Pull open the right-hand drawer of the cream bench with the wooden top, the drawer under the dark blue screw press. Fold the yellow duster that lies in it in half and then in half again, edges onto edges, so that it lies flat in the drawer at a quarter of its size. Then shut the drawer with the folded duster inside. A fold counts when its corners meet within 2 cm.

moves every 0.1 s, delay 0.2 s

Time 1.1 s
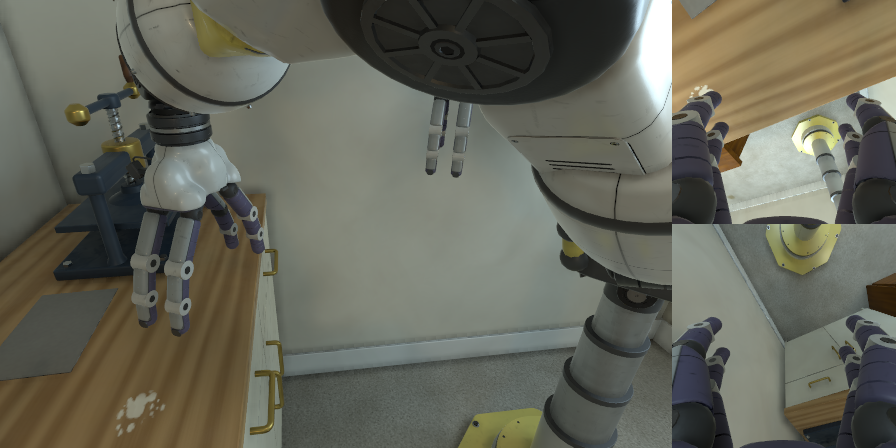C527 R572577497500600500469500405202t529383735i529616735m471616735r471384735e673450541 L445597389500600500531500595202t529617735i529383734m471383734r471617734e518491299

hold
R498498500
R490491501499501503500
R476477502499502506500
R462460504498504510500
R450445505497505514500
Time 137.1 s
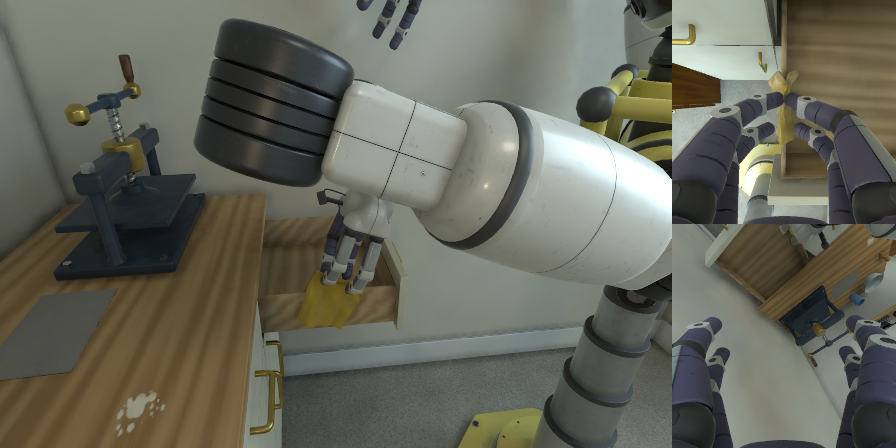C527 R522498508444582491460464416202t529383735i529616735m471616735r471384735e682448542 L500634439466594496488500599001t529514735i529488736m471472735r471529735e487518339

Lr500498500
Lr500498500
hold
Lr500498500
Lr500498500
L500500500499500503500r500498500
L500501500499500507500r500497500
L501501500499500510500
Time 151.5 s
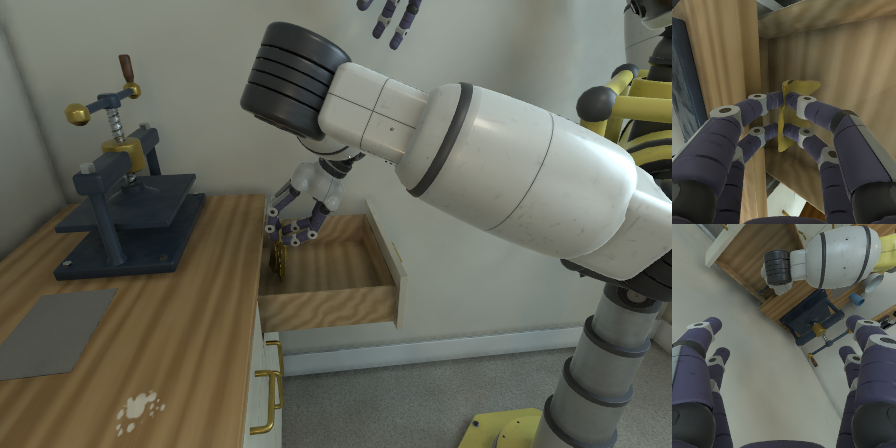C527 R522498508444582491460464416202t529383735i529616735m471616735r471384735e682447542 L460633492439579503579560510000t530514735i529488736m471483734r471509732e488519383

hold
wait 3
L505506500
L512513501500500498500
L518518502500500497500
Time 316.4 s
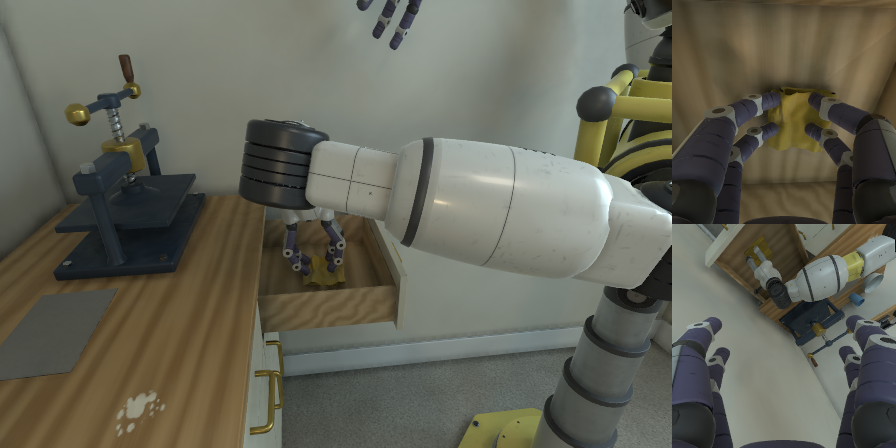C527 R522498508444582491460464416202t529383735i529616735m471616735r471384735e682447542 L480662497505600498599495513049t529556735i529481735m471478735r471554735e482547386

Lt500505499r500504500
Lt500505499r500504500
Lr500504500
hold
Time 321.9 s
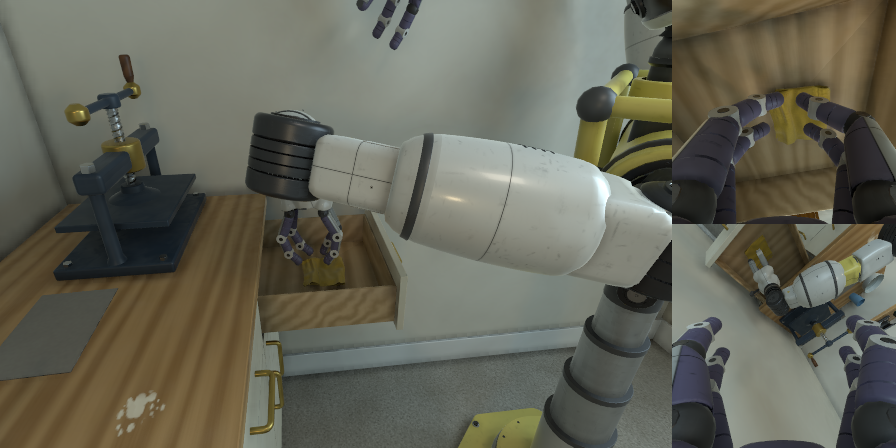C527 R522498508444582491460464416202t529383735i529616735m471616735r471384735e682447542 L480656501504600492599495486019t529531734i529487735m471462734r471550734e484546393

L500500504499508500500
hold
L500500501500501501500
hold
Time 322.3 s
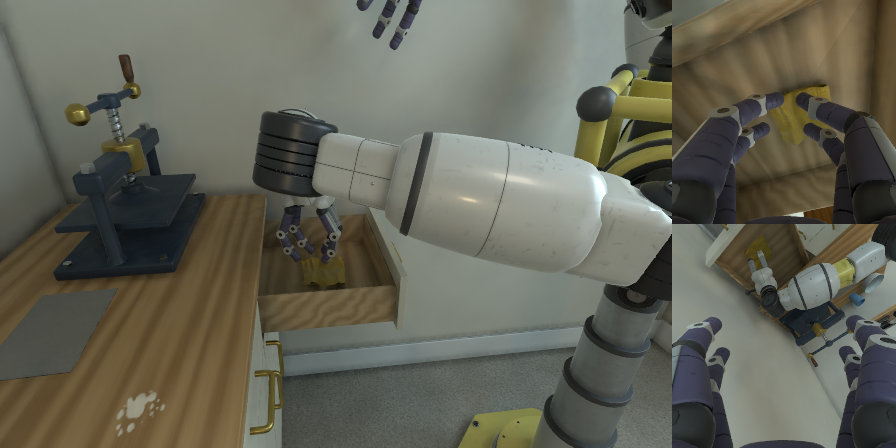C527 R521498508444582491460464416202t529383735i529616735m471616735r471384735e682447542 L480656503504599490597494475018t529531734i529487735m471462734r471550734e485546397

hold
L500505500500500499500e501499503
L500509499500500498500e500503502
L500509499499500497500
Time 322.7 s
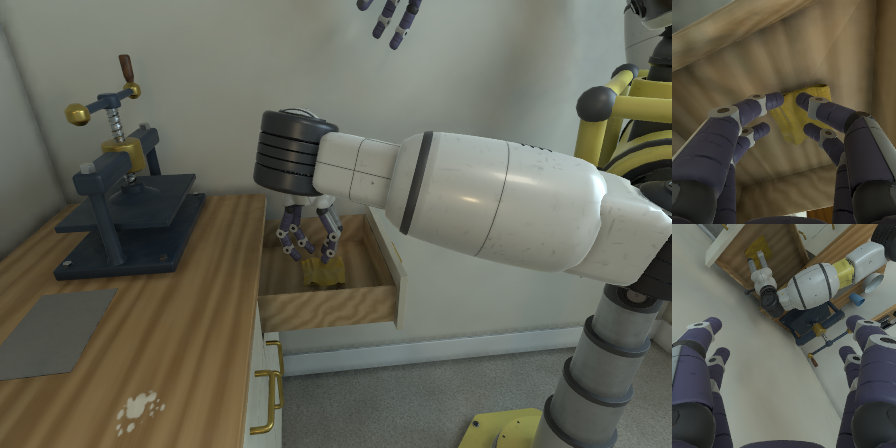C527 R522498508444582491460464416202t529383735i529616735m471616735r471384735e682448542 L480656503503599490597495475018t529531734i529487735m471462734r471550734e485546397

L499506500
L500505500
L500505499
L500504499
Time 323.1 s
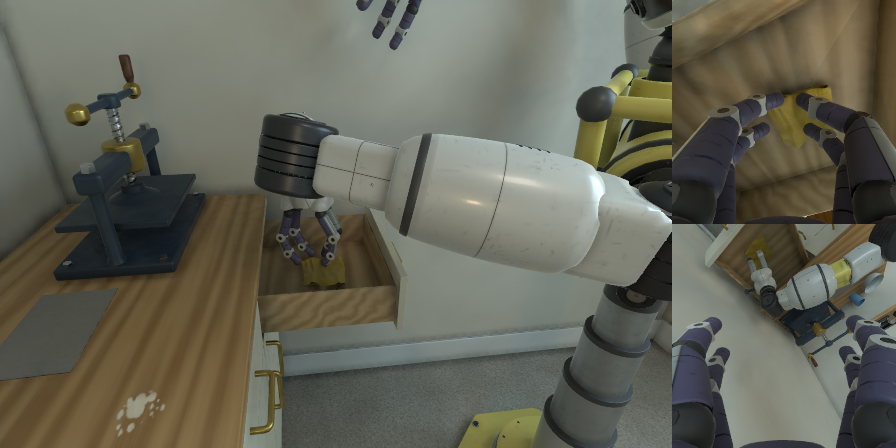C527 R522498508444582491460464416202t529383735i529616735m471616735r471384735e682447542 L480659503506599489596491475018t529531734i529487735m471462734r471550734e485548398

L500504499
L501504499
L500504499
L500504499
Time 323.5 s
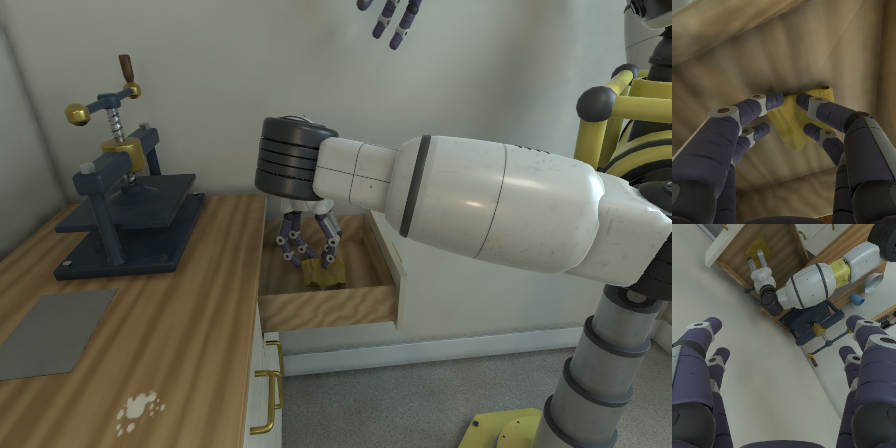C527 R522498508444582491460464416202t529383735i529616735m471616735r471384735e682447542 L480661503506599489597492475018t529531734i529488734m471462734r471550734e485549398

L500503499
L500502499
hold
hold
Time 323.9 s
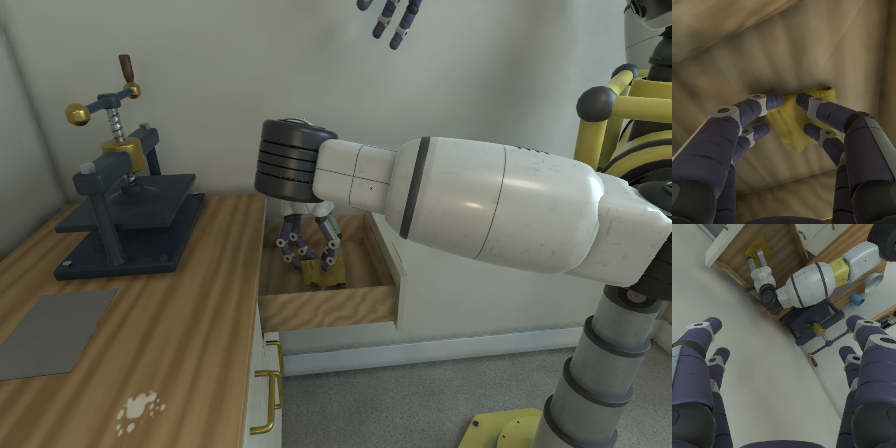C527 R522498508444582491460464416202t529383735i529616735m471616735r471384735e682447542 L480662502506599489597492475018t529531734i529488734m471462734r471550734e484549397

Lt500504499
hold
Lt500504500
Lt500506501
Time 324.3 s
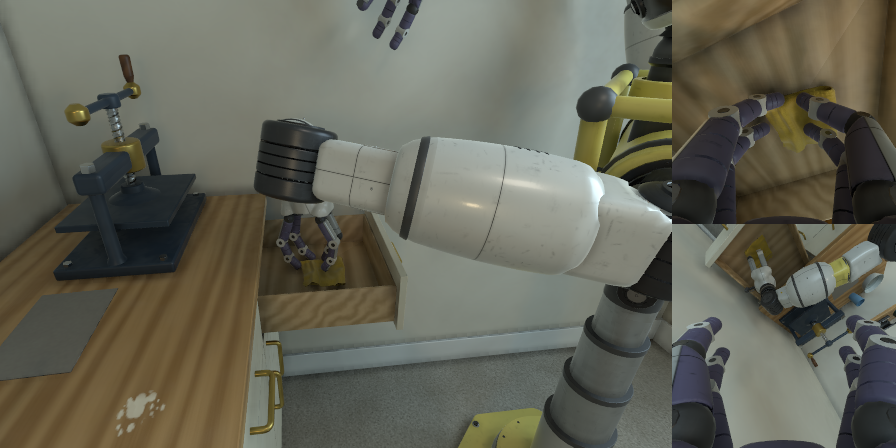C527 R522498508444582491460464416202t529383735i529616735m471616735r471384735e682447542 L480662502506599490597492475020t529534734i529488734m471462734r471550734e484549397

Lt500506501
Lt500506500
Lt500505500
Lt500505500
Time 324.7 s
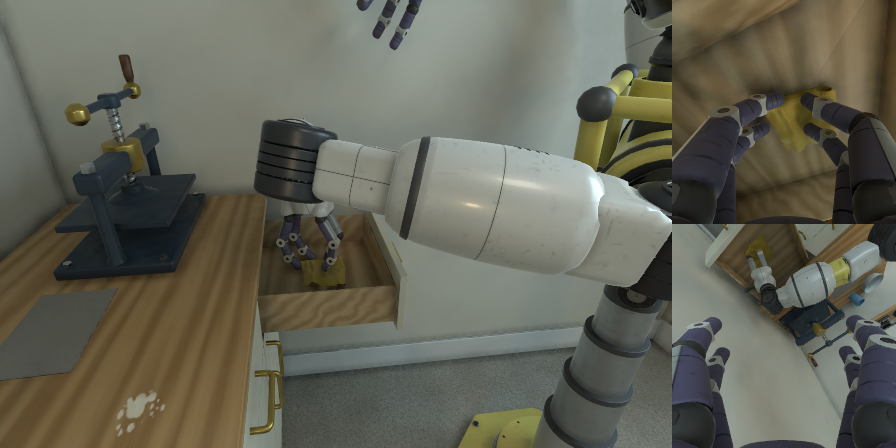C527 R522498508444582491460464416202t529383735i529616735m471616735r471384735e682447542 L480662502506599490597492475027t529541734i529488734m471462734r471550734e484549397

Lt500504500
hold
hold
hold
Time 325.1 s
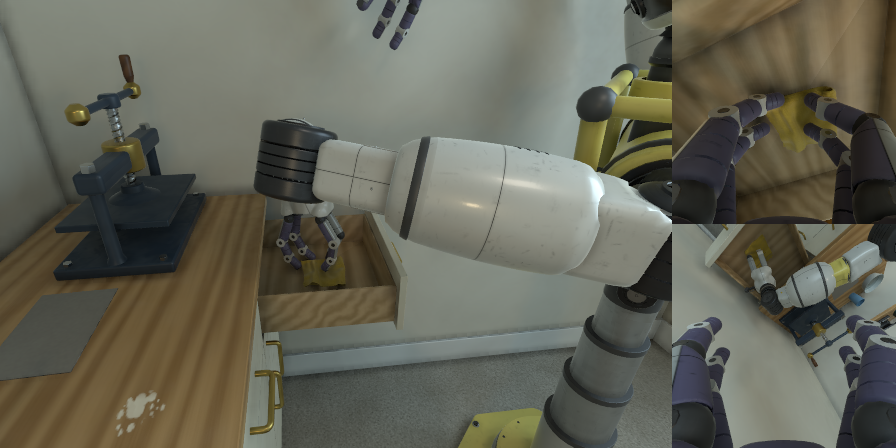C527 R522498508444582491460464416202t529383735i529616735m471616735r471384735e682447542 L480662502506599490597492475032t529546734i529488734m471462734r471550734e484549397

L501501500500499500500
L501501500500497501500
L501501499500496501500
L501501500500497501500
L501501500500498500500
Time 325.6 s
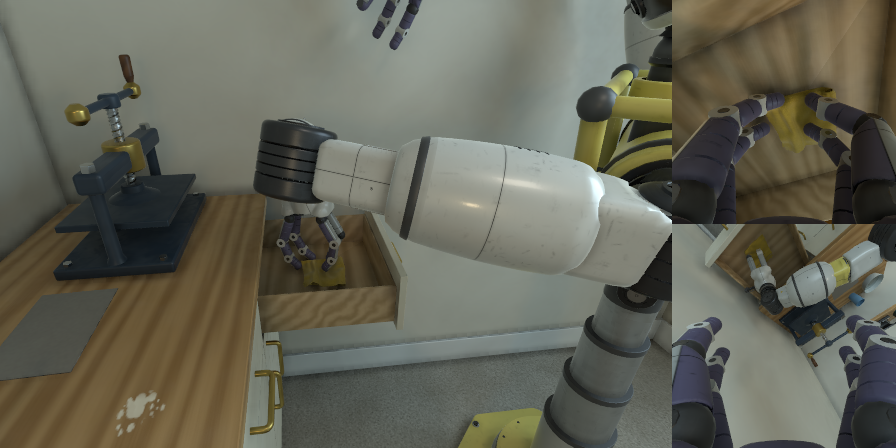C527 R522498508444582491460464416202t529383735i529616735m471616735r471384735e682447542 L480662502505599490597493478032t529546734i529488734m471462734r471550734e484549397

hold
hold
L500501500499500501500
L501501500498500503500
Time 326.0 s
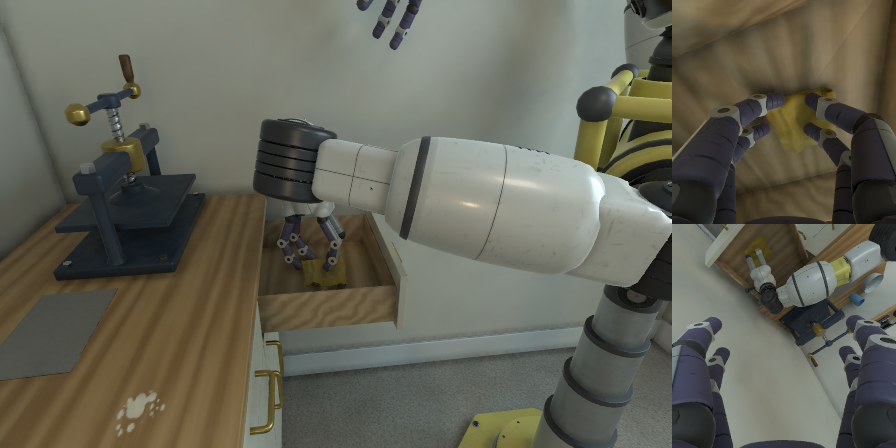C527 R522498508444582491460464416202t529383735i529616735m471616735r471384735e682447542 L480662502505599490598493480032t529546734i529488734m471462734r471550734e484549397

L501501501497501504500
L501501501497501503500i500498501
L501501500497500503500i500496501
L500501500498500503500i500496502
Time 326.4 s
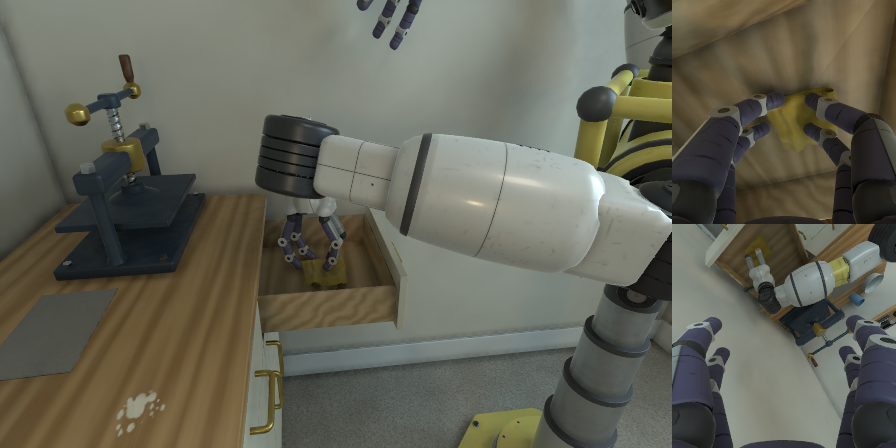C527 R522498508444582491460464416202t529383735i529616735m471616735r471384735e682447542 L480662503501599487598497480032t529546734i529489734m471462734r471550734e485548399

hold
L500502500499500501500
hold
hold
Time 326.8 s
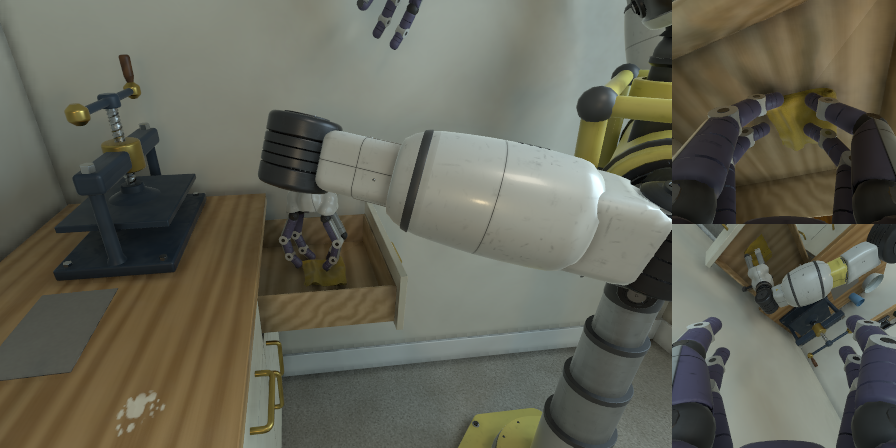C527 R522498508444582491460464416202t529383735i529616735m471616735r471384735e682447542 L480662503499599486598498480034t529546734i529487735m471462734r471550734e486547401

Lt500507501i500498501
hold
hold
Lt500506500
hold
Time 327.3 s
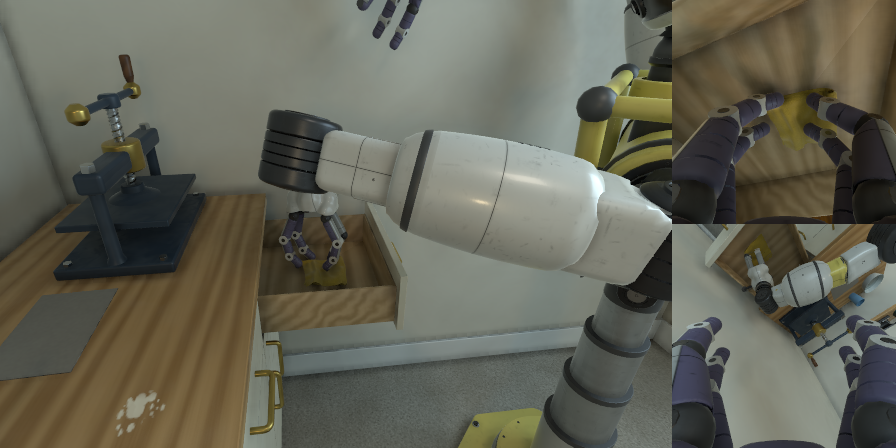C527 R522498508444582491460464416202t529383735i529616735m471616735r471384735e682447542 L480662503499599486598498480038t529550735i529487735m471462734r471550734e486547401

Lt500505500
hold
hold
hold
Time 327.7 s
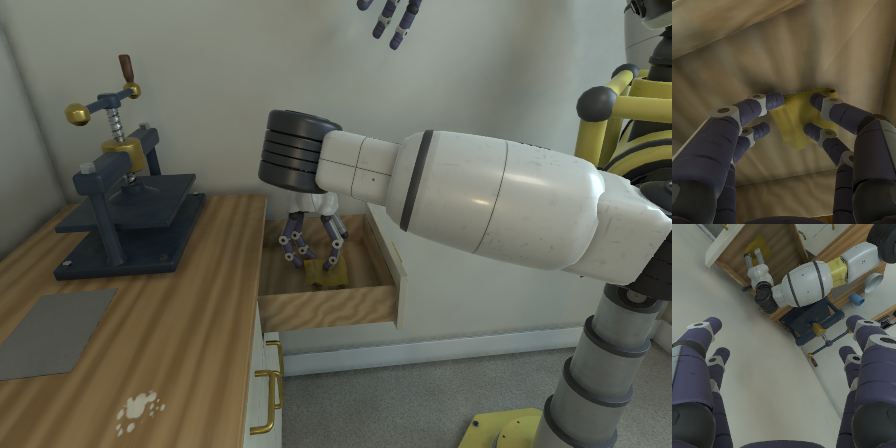C527 R522498508444582491460464416202t529383735i529616735m471616735r471384735e682447542 L480662503499599486598498480042t529555735i529487735m471462734r471550734e486547401

L500503499501500500500
L500503498503500499500
L500504498505500498500
L499504498505500498500
L499504498505500498500
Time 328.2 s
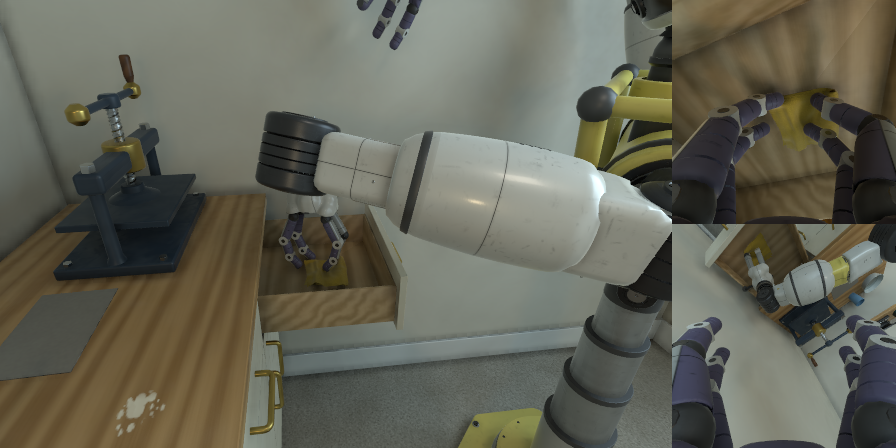C527 R522498508444582491460463416202t529383735i529616735m471616735r471384735e682447542 L480662502500600491598498480043t529556735i529487734m471462734r471550734e485547397

L499504498505500498500
hold
hold
hold
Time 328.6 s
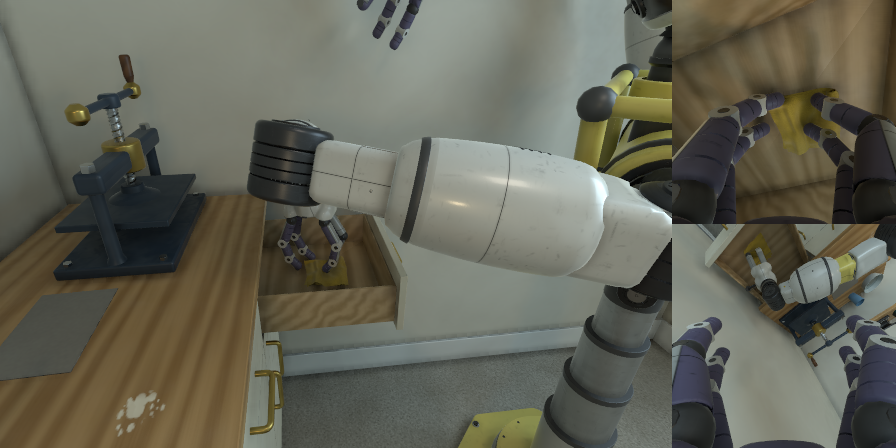C527 R522498508444582491460463416202t529383735i529616735m471616735r471384735e683447542 L480663502502600497598498479043t529556735i529488734m471462734r471550734e483548391

Lt500508500
hold
Lt500507500
Lt500506500
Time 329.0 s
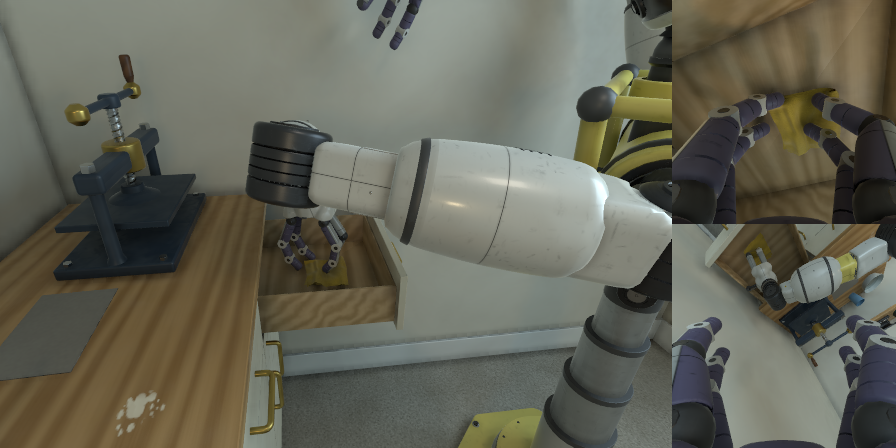C527 R522498508444582491460464416202t529383735i529616735m471616735r471384735e682447542 L480663502502600497598498480048t529562735i529488734m471462734r471550734e483548391

hold
hold
hold
hold
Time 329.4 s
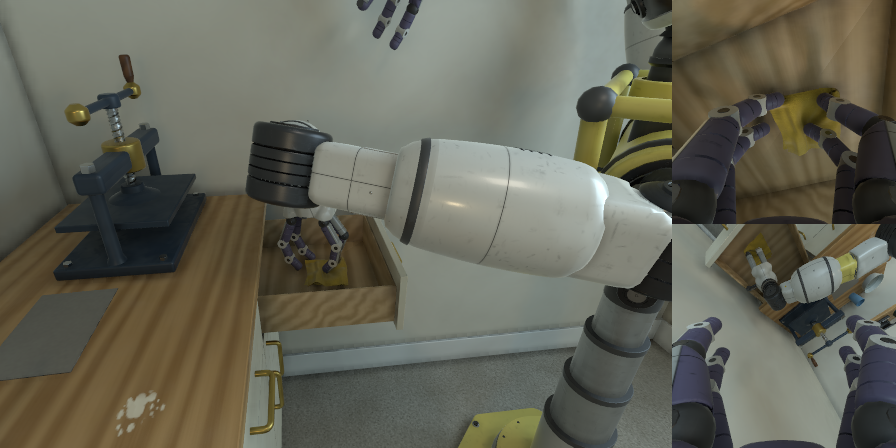C527 R522498508444582491460464416202t529383735i529616735m471616735r471384735e682447542 L480663502502600497598498480054t529567735i529488734m471462734r471550734e483548391

hold
L501502500498500500500
L501502501496500501500
L501501501495500501500
L501501501494500501500
L501501501494500501500
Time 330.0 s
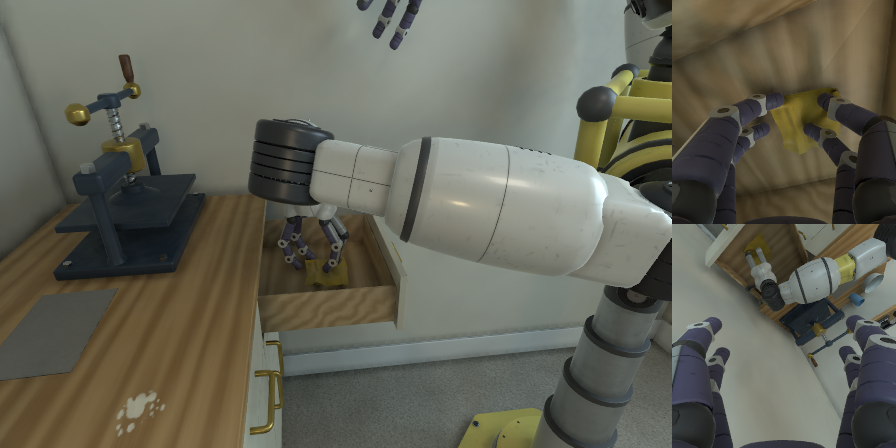C527 R522498508444582491460464416202t529383735i529616735m471616735r471384735e682447542 L480662502501600493598498480054t529567735i529487734m471462734r471550734e484548394

L500501501495499501500
L501502501496498501500
L501502500497497501500
L501502500499496501500
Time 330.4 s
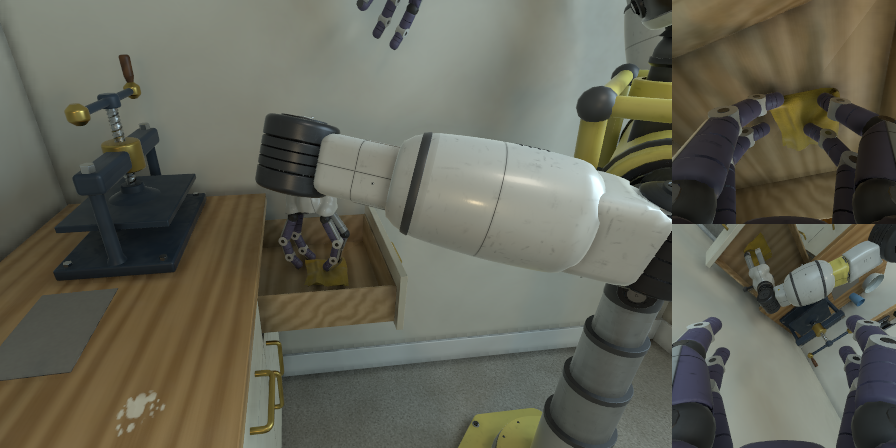C527 R522498508444582491460464416202t529383735i529616735m471616735r471384735e682447542 L480662503500599487598497481054t529567735i529487734m471462734r471550734e485548400

L501503500499496500500i500499500
L500503500499497500500
hold
Li500498501
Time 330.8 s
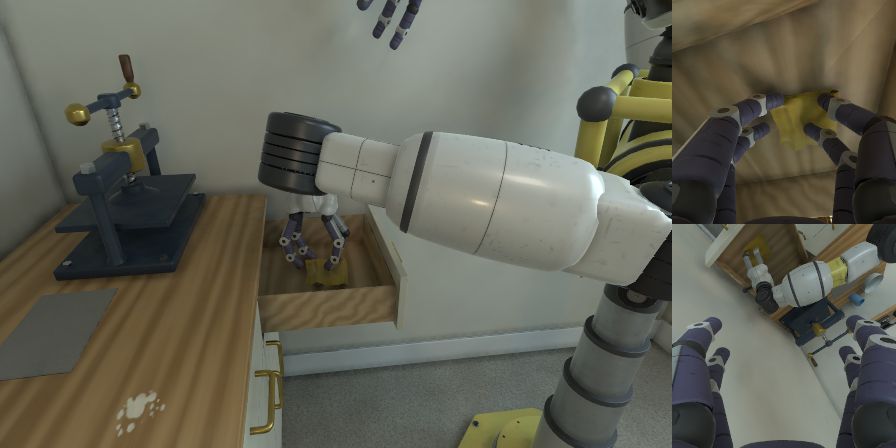C527 R522498508444582491460464416202t529383735i529616735m471616735r471384735e682447542 L481662503500599486599498487054t529567735i529488734m471462734r471550734e486548401

L501502499500500500500
hold
hold
Lt500508500
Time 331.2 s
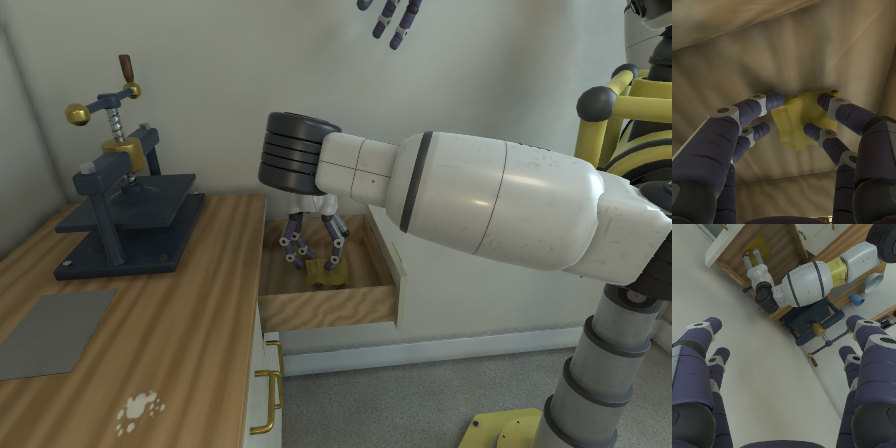C527 R522498508444582491460464416202t529383735i529616735m471616735r471384735e682447542 L481662503500599486599498487054t529567735i529488734m471462734r471550734e486547401

L500502500
hold
hold
hold
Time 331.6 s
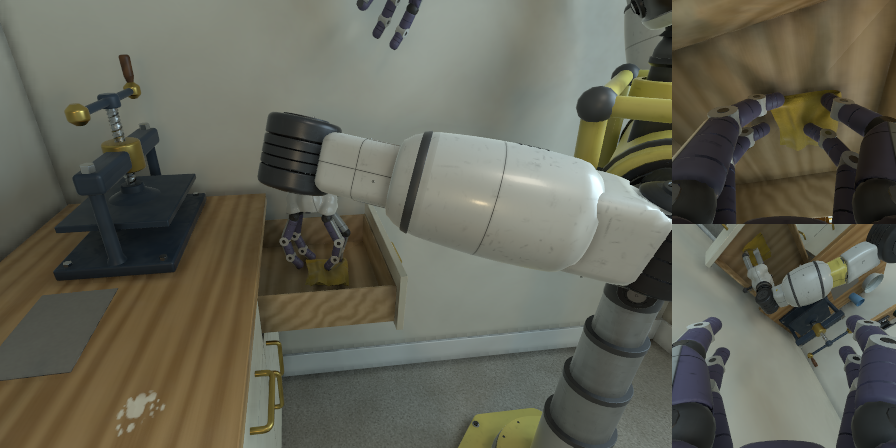C527 R522498508444582491460464416202t529383735i529616735m471616735r471384735e682447542 L481662503500599486599498487061t529575735i529488734m471462734r471550734e486548401

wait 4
L500500499
L500497499
L500494500
L500491500
L500488500e501492499
L501486499e501489497
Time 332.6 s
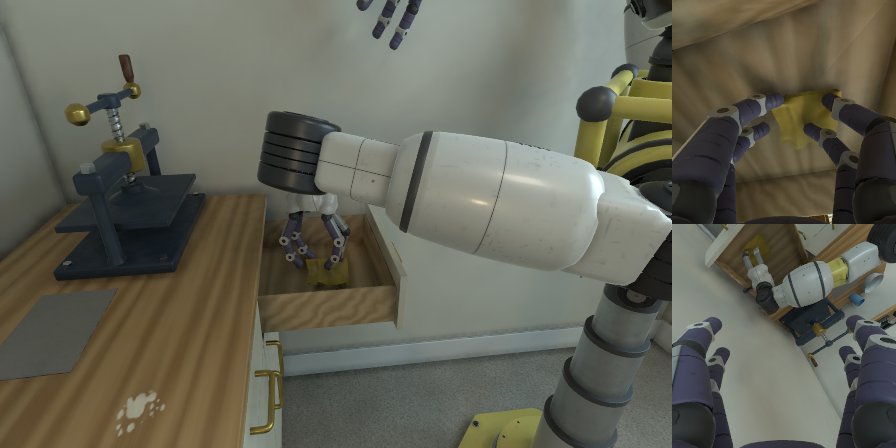C527 R522498508444582491460464416202t529383735i529616735m471616735r471384735e682447542 L481660503500599486599498487063t529575735i529487735m471462734r471550734e486546400

L502488497501499500500
L504493494502497500500
L504498491502496500500
L505499491503496500500
